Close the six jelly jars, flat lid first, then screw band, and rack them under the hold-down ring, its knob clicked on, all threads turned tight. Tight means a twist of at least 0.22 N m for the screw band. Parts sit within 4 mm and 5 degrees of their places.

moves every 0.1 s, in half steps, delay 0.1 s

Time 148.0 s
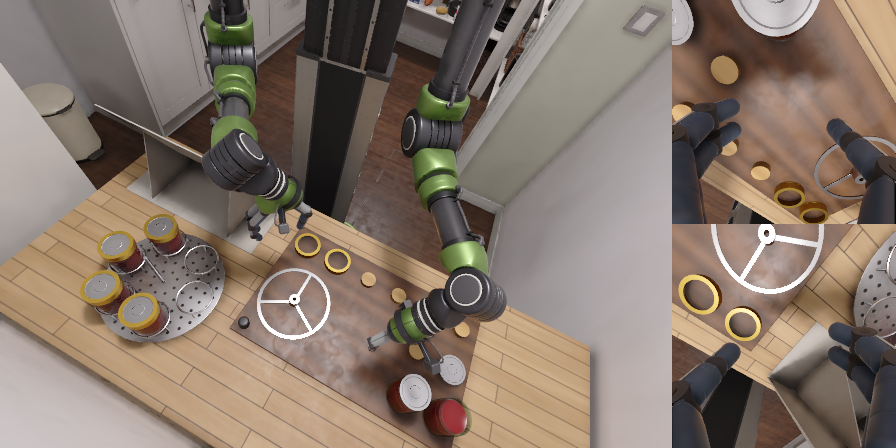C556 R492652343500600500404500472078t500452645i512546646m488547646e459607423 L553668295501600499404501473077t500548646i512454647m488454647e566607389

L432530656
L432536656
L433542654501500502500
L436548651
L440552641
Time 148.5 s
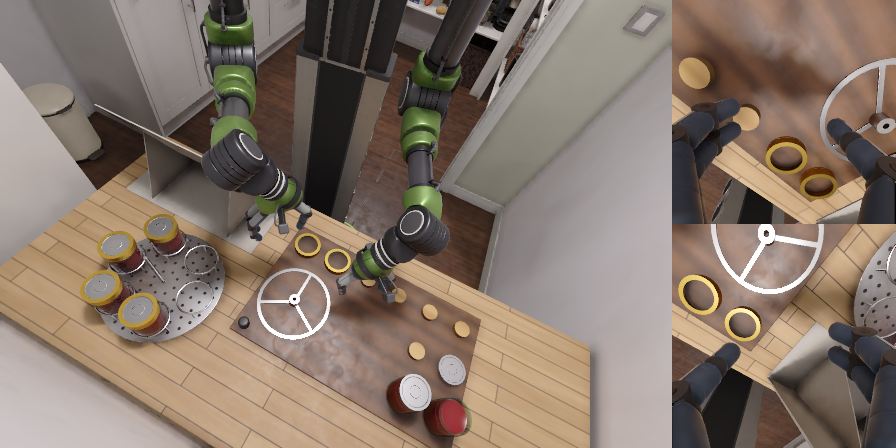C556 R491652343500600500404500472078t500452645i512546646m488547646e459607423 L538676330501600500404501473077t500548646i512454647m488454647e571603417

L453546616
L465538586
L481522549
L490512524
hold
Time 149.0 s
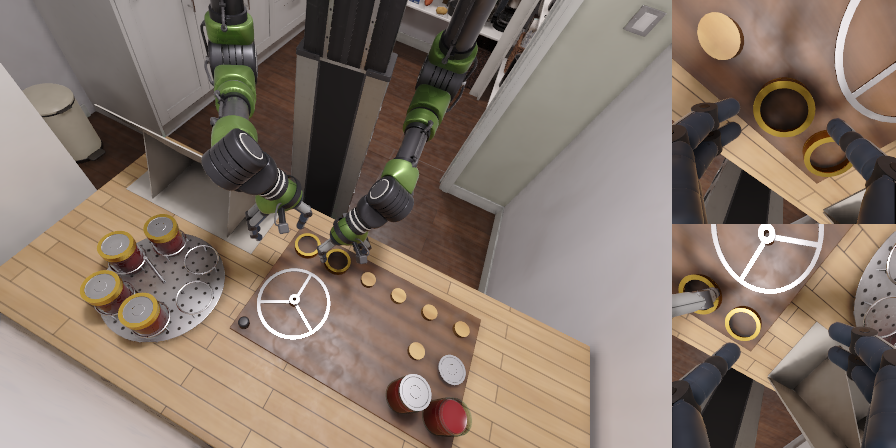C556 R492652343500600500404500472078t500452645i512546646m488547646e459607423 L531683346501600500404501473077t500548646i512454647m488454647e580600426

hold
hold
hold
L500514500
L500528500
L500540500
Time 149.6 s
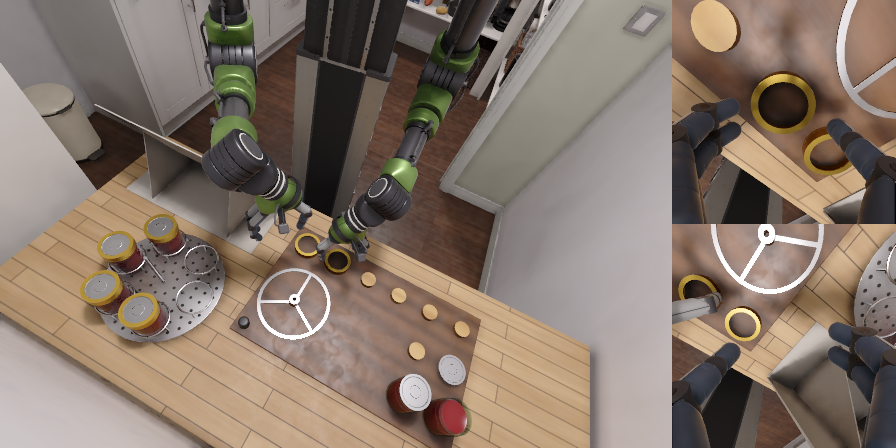C556 R491652343500600500404500472078t500452645i512546646m488547646e459607423 L531685347500600500404500473077t500548646i512454647m488454647e580600425

L500544500
L500542500
L499538502
L499526502
hold
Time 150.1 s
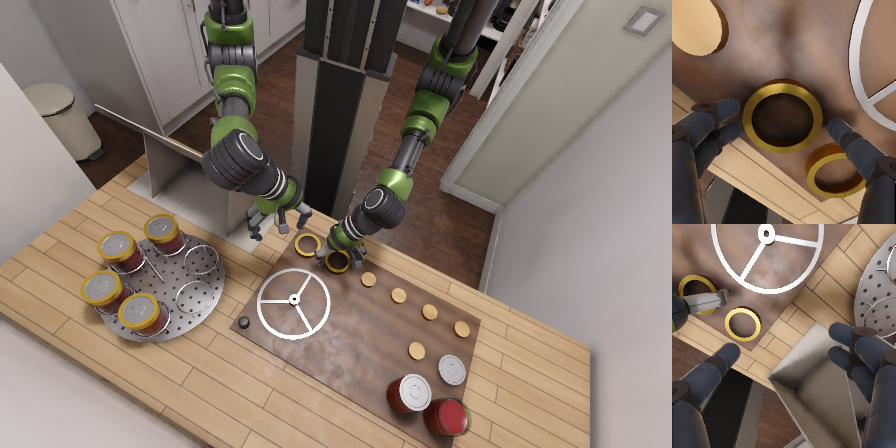C556 R491653343500600500404500472078t500452645i512546646m488547646e459607423 L531694347500600500404500473077t500548646i512454647m488454647e579601423

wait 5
L500502500
hold
hold
hold
Lt500493500i500508500m500508500
Lt500499500i500501500m500502500
Lt500494500i500505500m500505500
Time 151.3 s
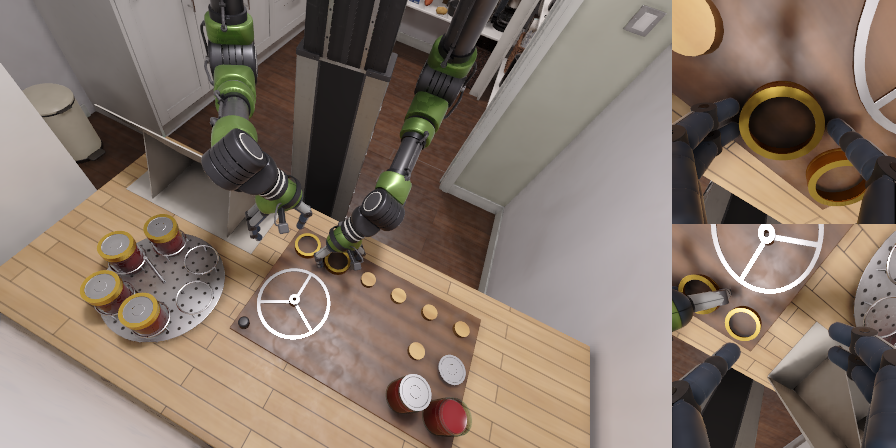C556 R491652343500600500404500472078t500452645i512546646m488547646e459607423 L531694346500600500404500473072t500545646i512456647m488457647e579601422

Lt500488498i500509499m500509499
Lt500487498i500510499m500510499
Lt500487498i500511499m500512499
L499496502i500512499m500512499
L499488502
L499468502499498502500m500512499
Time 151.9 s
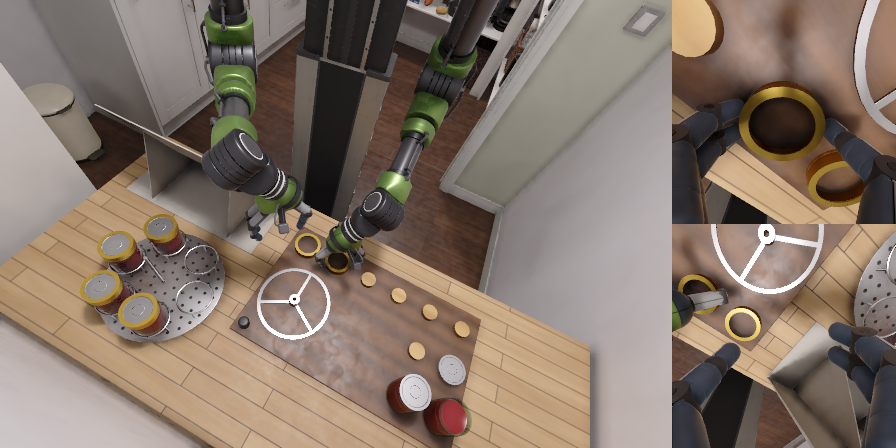C556 R491653343500600500404500472078t500452645i512546646m488547646e459607423 L531694346500600500404500473065t500541645i512459646m488459646e579601422

L501444498499496502500
L505408489499486502500
L513380474500476500500
L523370444500462500500
L537384415501454498500
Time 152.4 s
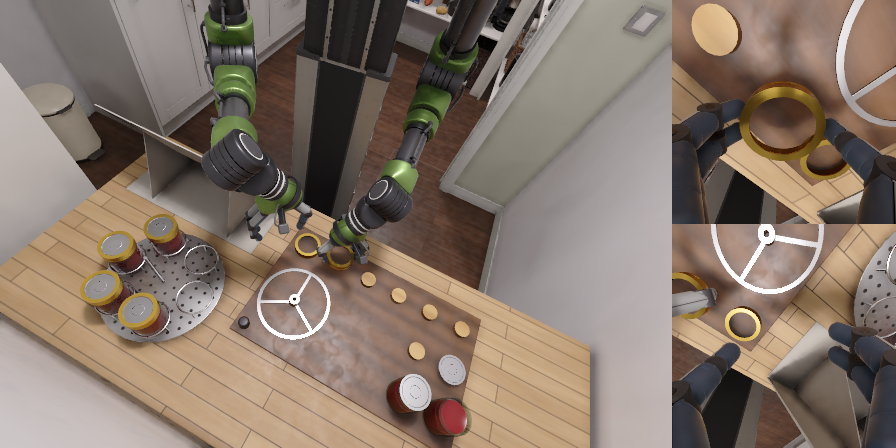C556 R491652343500600500404500472078t500452645i512546646m488547646e459607423 L532678344499600500406499465065t500541645i512459646m488459646e579599427

L548416382500448500500
L557448362501446498500
L561474348500444500500
L563488345501444498500
L566496344499446498500
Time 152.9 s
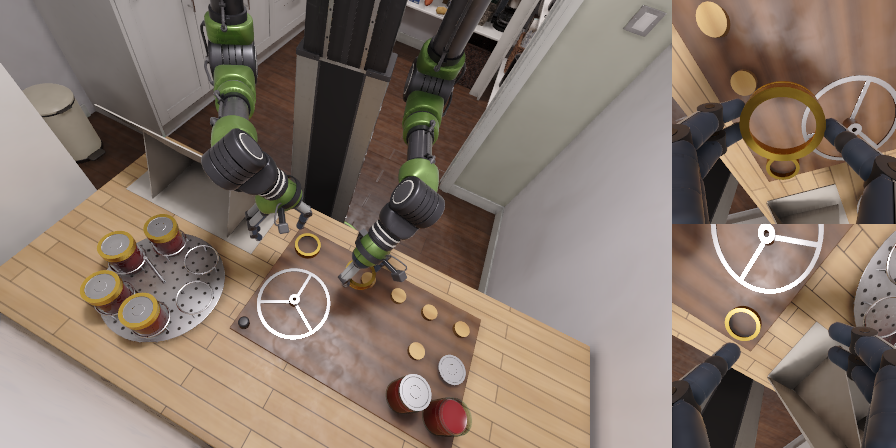C556 R491652343500600500404500472078t500452645i512546646m488547646e459607423 L542664318499600501425500433065t500541645i512459646m488459646e568605412

L565498346499446498500
L564498345499446498500
L563498347498446499500
L561498348498448499500
L559498356498452499500
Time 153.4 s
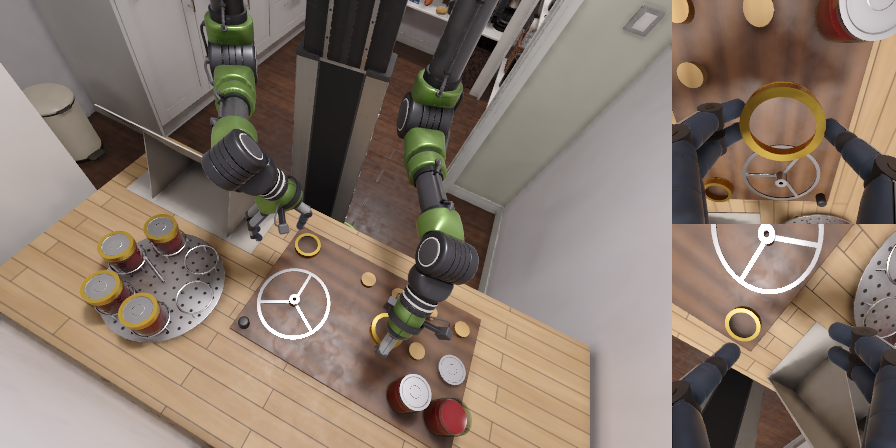C556 R491653343500600500404500472078t500452645i512546646m488547646e459607423 L556664283499600501459500409065t500541645i512459646m488459646e566607385

L548498380499460498500
L536498412499470498500
L519498451499482498500
hold
hold
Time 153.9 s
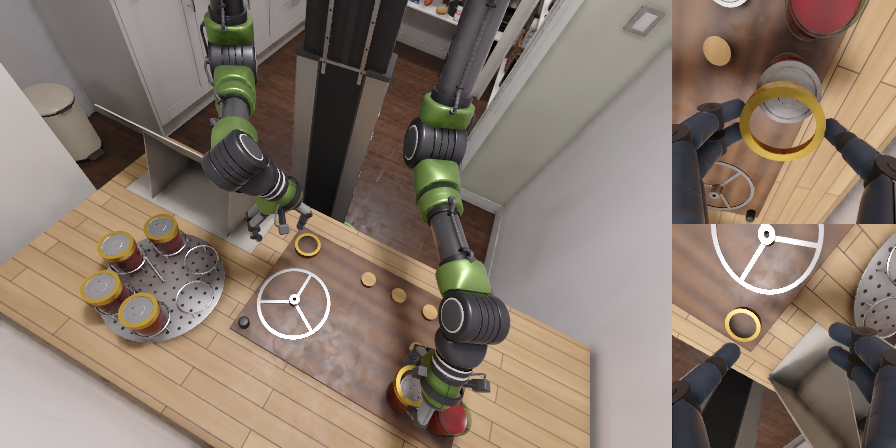C556 R492653343500600500404500472078t500452645i512546646m488547646e459607423 L563664265500600501479501402065t500541645i512459646m488459646e566604369

hold
L498498501498500499500
hold
hold
L506504500500500500500
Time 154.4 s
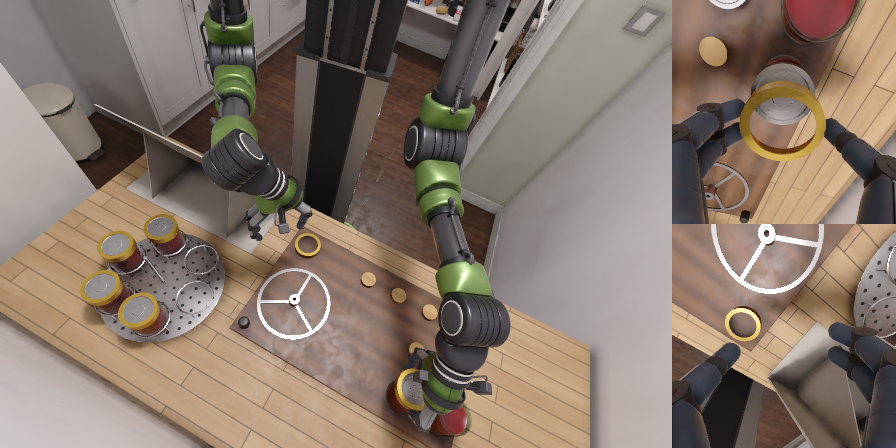C556 R492653343500600500404500472078t500452645i512546646m488547646e459607423 L563664265500600500479500402065t500541645i512459646m488459646e566604369

L515508500502498499500
L519512499
L519512499502498499500
L512516501
L508516502
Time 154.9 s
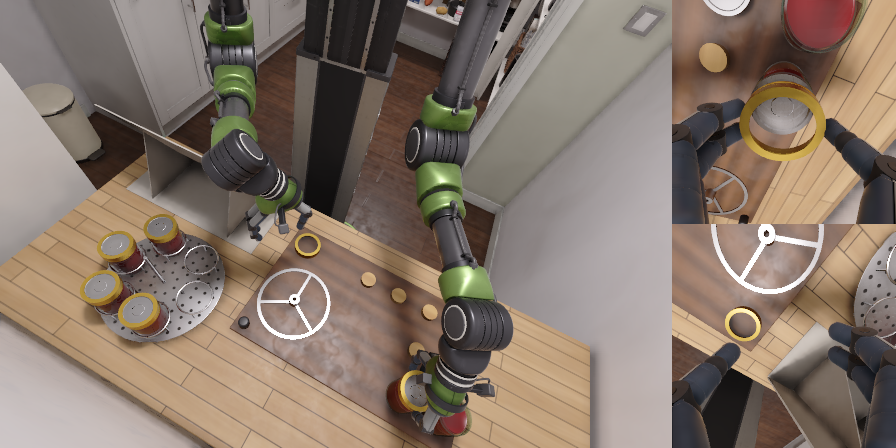C556 R492653343500600500404500472078t500452645i512546646m488547646e459607423 L566667264501600501480501402065t500541645i512459646m488459646e566604367

L501520502
L501520502
L499522502
L499520502500506500500
L499514502500530500500
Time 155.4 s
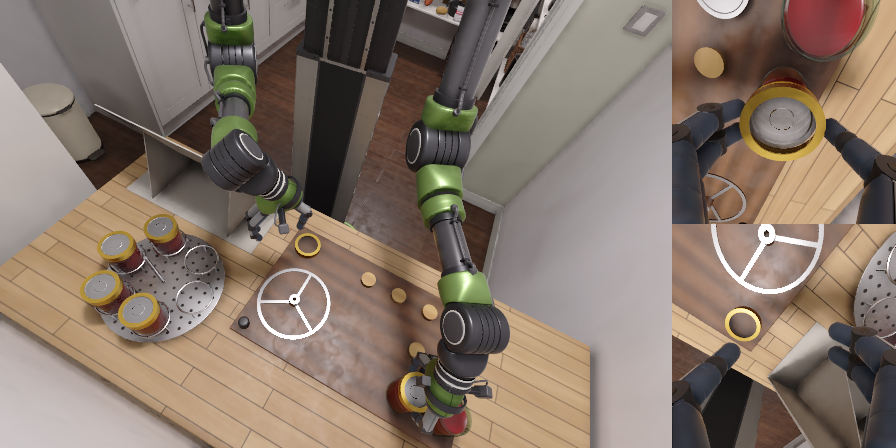C556 R492653343500600500404500472078t500452645i512546646m488547646e459607423 L567671265501600501480501402065t500541645i512459646m488459646e567603367

L499508502500560500500
L499502504500590500500
L499502504500610500500
L499502504500622500500
L499502504500626500500
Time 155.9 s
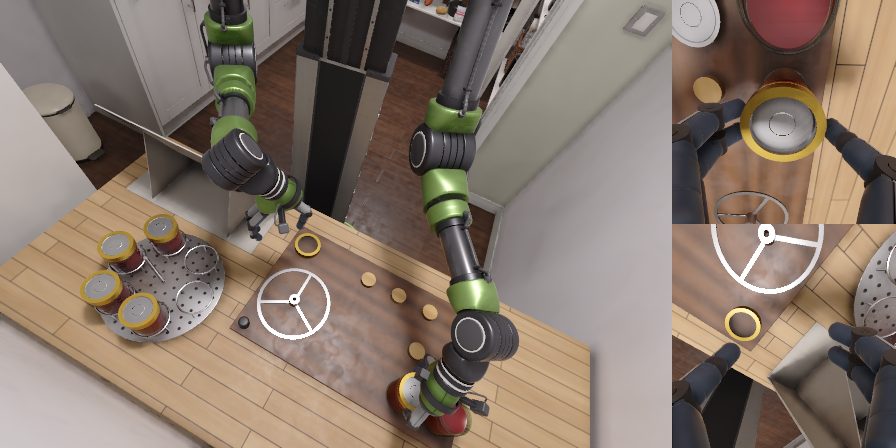C556 R491653343500600500404500472078t500452645i512546646m488547646e459607423 L567672265502600501435502424065t500542645i512459646m488460646e569602361

L499502504499628502500
L499502504499628502500
L499502504502628501500
L499502504502626501500
L499502504502626501500
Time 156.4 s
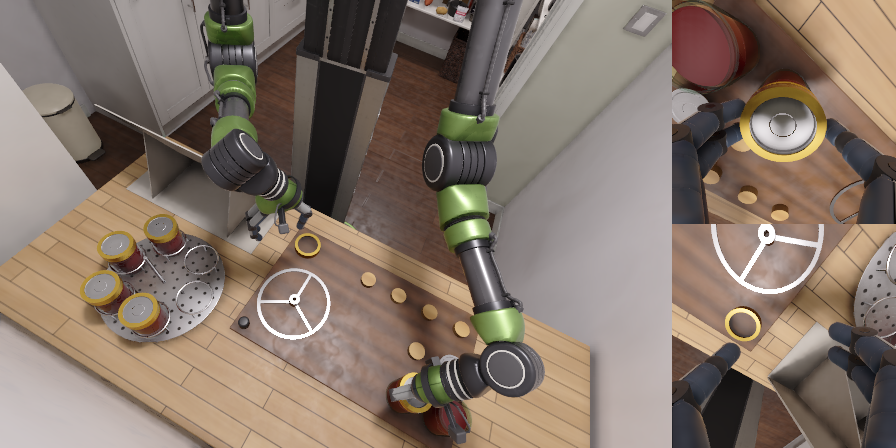C556 R492652343500600500404500472078t500452645i512546646m488547646e459607423 L567672265502600498401502512065t500542645i512459646m488460646e572595347

L499502504502624501500
L499502504502612501500
L499502504502592499500
L499502504502560499500
hold
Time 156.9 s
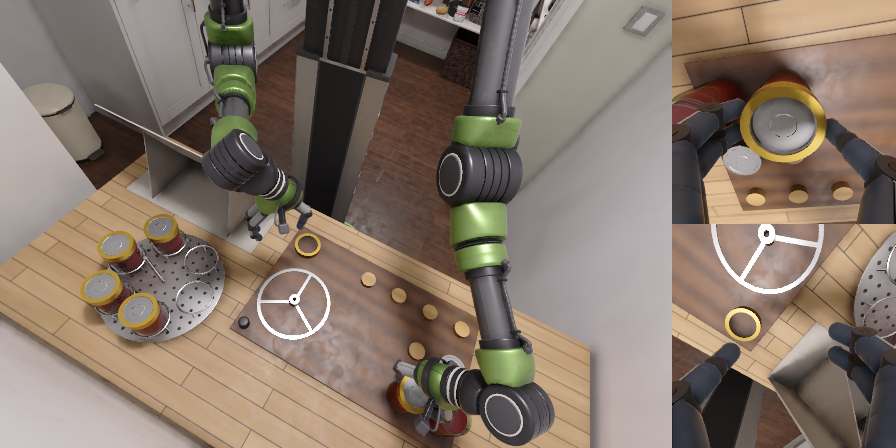C556 R492653343500600500404500472078t500452645i512546646m488547646e459607423 L567672265500600498431502572065t500542645i512459646m488460646e571586334

L498500506
hold
hold
hold
L498488506500482500500
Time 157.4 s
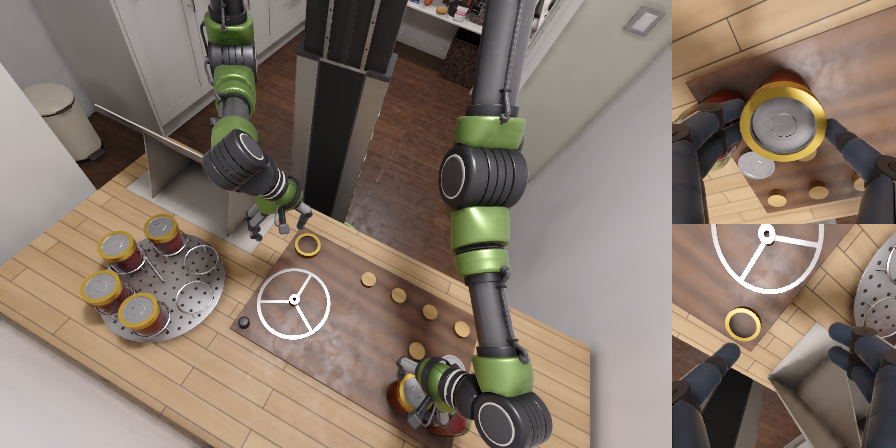C556 R492653343500600500404500472078t500452645i512546646m488547646e459607423 L567672265501600498437502578065t500542645i512459646m488460646e571586333

L495478511500464500500
L486474529500444500500
L474476553500430500500
L457486584500416500500
L443488605500402500500
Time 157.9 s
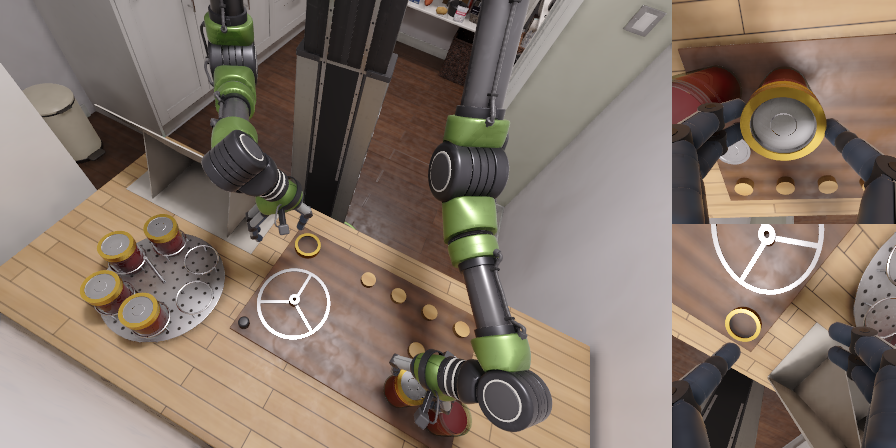C556 R492653343500600500404500472078t500452645i512546646m488547646e459607423 L564669271502600499413502549065t500542645i512459646m488460646e570596348

L435490621499390502500
L431492629499382502500
L430494633499380502500
L429496630499378502500
L431496629499380502500
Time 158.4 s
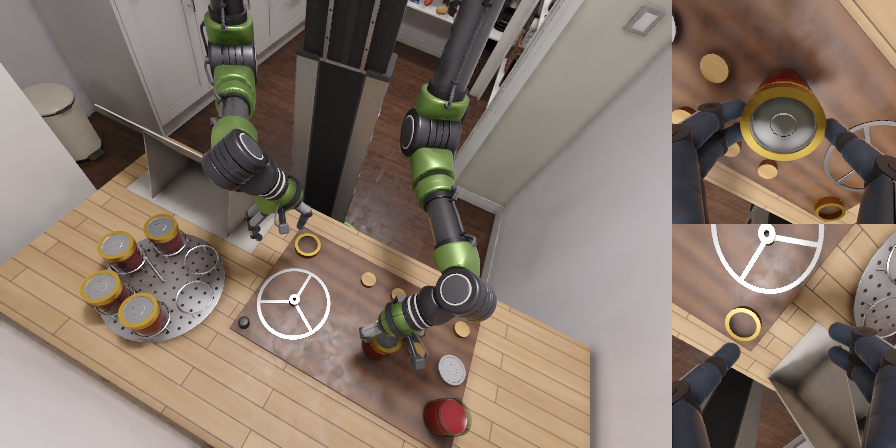C556 R492652343500600500404500472078t500452645i512546646m488547646e459607423 L550669297502600501405502470065t500542645i512459646m488460646e566607388

L432498625498384501500
L443500607498398501500
L453506585498416501500
L469514554498442501500
L482522530499466502500
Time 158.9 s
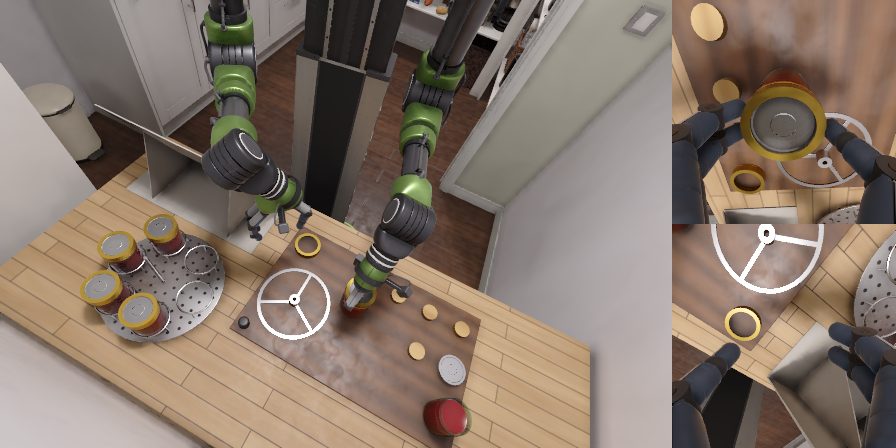C556 R491652343500600500404500472078t500452645i512546646m488547646e459607423 L539670317502600501446502416065t500542645i512459646m488460646e572604414

L492518514499510502500
L498510508500550500500
L499502504500588500500
L499502504500610500500
L499502504500622500500
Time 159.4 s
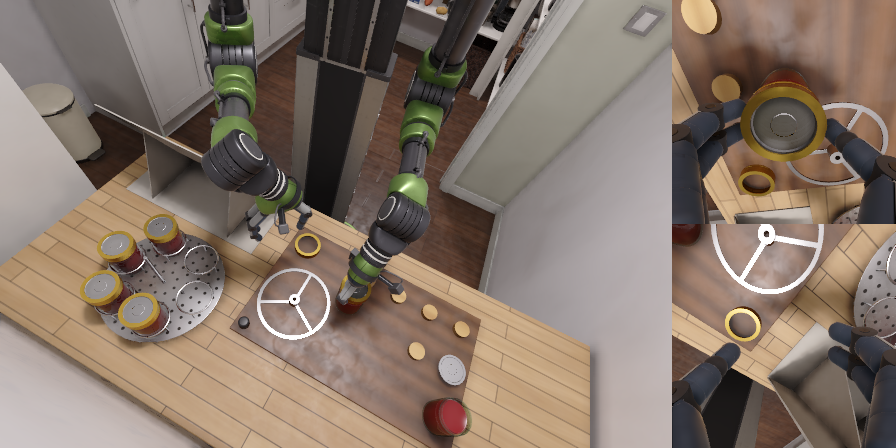C556 R491653343500600500404500472078t500452645i512546646m488547646e459607423 L538672319502600501422502438065t500542645i512460646m488460646e571605413

L499502502499626502500
L499502502501628502500
L499502502502628501500
L498502501502628501500
L497502503502624501500
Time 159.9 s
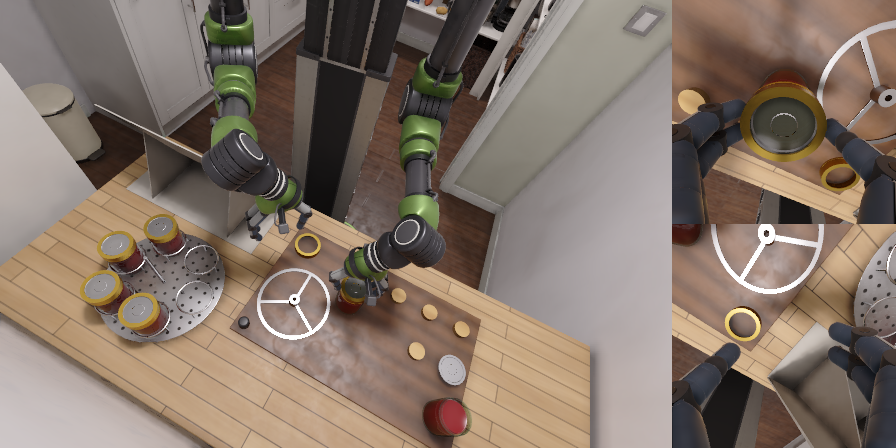C556 R491653343500600500404500472078t500452645i512546646m488547646e459607423 L538673319502600498402502522065t500542645i512460646m488460646e567607401

L499502504502610501500
L499502504502592501500
L499502504502560501500
hold
hold
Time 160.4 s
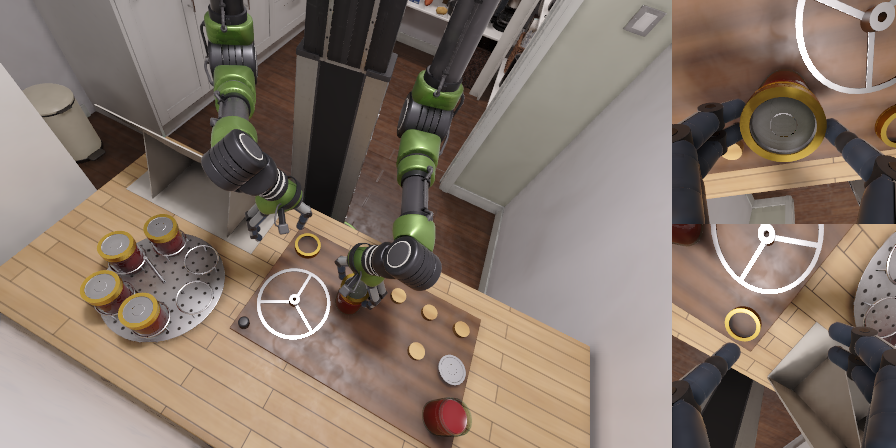C556 R491653343500600500404500472078t500452645i512546646m488547646e459607423 L538673319500600498430502572065t500542645i512459646m488460646e566607392

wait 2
L501504504t500494500i500505500m500506500
R502500501500498500500 Lt500501500i500501500m500501500
R517508490502488499500 Lt500502500i500499500m500499500
R537516479506476500500 L501504504499502502500t500503500i500497500m500497500
R562526462510458501500 L504500507488508513500t500503500i500496500m500496500
